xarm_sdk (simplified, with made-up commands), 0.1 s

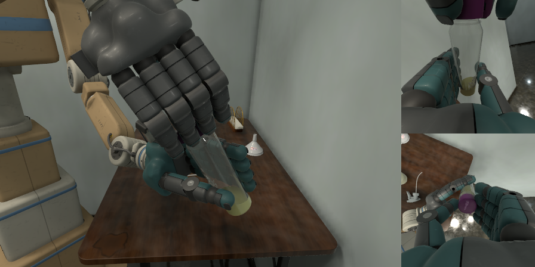R 729 106 334, 30 41 -86, 89 -44 10, 35, tips 0 -35 180, 43 26 184, 14 26 184, -14 26 184, -43 26 184. L 765 157 219, 99 7 13, 11 -92 -37, 41, tips 0 33 195, 43 -33 198, 14 -33 198, -14 -33 198, -43 -33 198. Camera 963 -137 459, -60 70 -40, 75 66 2
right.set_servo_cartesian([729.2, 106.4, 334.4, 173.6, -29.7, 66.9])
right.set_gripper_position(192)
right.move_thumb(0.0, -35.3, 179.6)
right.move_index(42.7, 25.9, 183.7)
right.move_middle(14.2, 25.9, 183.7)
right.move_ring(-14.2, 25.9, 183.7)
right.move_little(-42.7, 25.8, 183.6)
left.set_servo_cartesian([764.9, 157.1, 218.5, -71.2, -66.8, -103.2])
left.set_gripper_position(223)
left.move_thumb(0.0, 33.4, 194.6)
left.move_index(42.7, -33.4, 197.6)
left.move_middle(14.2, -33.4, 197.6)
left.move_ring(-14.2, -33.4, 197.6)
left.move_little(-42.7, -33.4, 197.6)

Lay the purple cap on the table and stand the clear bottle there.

right.set_servo_cartesian([728.6, 105.9, 335.0, 160.4, -23.4, 95.9])
right.set_gripper_position(112)
right.move_thumb(0.0, -9.2, 171.3)
right.move_index(42.7, 14.0, 180.1)
right.move_middle(14.2, 14.0, 180.1)
right.move_ring(-14.2, 14.0, 180.1)
right.move_little(-42.7, 14.0, 180.1)
left.set_servo_cartesian([765.2, 157.2, 218.1, -71.7, -66.7, -102.7])
left.set_gripper_position(144)
left.move_thumb(1.0, -70.7, 133.6)
left.move_index(42.2, 28.8, 177.5)
left.move_middle(13.7, 28.8, 177.5)
left.move_ring(-13.2, 28.6, 177.6)
left.move_little(-41.7, 28.5, 177.6)
